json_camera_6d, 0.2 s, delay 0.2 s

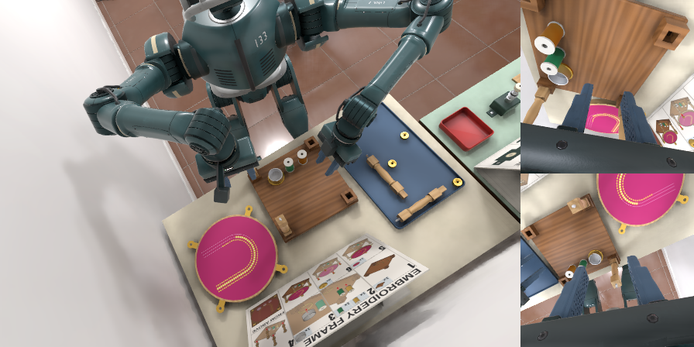R -46 10 705, 19 38 91, -95 32 6, 48. L 181 -22 885, -21 56 80, 48 77 -41, 35. Base. Camera 982, -18 -38 -91
{"right": {"position": [-0.046, 0.010, 0.705], "rotation": [0.269, 0.869, -0.415, -0.945, 0.321, 0.061], "gripper": 0.048}, "left": {"position": [0.181, -0.022, 0.885], "rotation": [0.850, -0.300, 0.433, 0.483, 0.771, -0.414], "gripper": 0.035}, "base": [0.000, 0.000, 0.000]}

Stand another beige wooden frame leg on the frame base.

{"right": {"position": [-0.046, 0.010, 0.705], "rotation": [0.268, 0.869, -0.416, -0.946, 0.320, 0.060], "gripper": 0.048}, "left": {"position": [0.303, 0.014, 0.880], "rotation": [0.841, -0.541, 0.027, 0.501, 0.759, -0.416], "gripper": 0.035}, "base": [0.000, 0.000, 0.000]}
